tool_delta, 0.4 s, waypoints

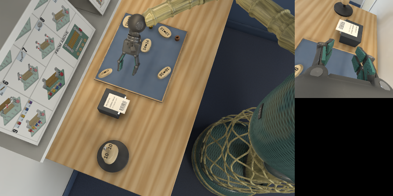R -100 1219 571, -22 71 -67, -95 -1 31, 64. Base. Camera 1369, 0 95 32, 100 0 0

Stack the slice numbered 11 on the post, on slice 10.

R371526424501500499500 B500500500
